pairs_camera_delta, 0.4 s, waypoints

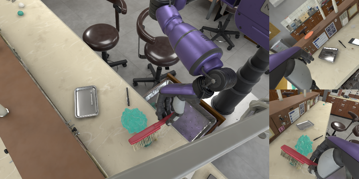R 149 141 914, -17 83 53, -63 -50 59, 17, tips 26 59 217, 36 104 219, 7 100 219, -22 97 212, -48 100 192. L 652 560 524, -1 54 84, 83 -46 31, 168, tips 26 19 216, 37 -183 218, 7 -183 219, -22 -184 213, -49 -181 180. Camera 945, 2 -54 -84

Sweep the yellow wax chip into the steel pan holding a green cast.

R: position x=+50 y=-66 z=+36 rotation rx=+6.8 ry=-8.9 rz=-8.3 grip=-15 thumb thumb_x=-1 thumb_y=+21 thumb_z=-7 index index_x=-1 index_y=-16 index_z=-6 middle middle_x=+0 middle_y=-5 middle_z=-2 ring ring_x=+0 ring_y=-2 ring_z=-1 | L: position x=+1 y=-1 z=-1 rotation rx=-0.3 ry=-0.3 rz=+0.1
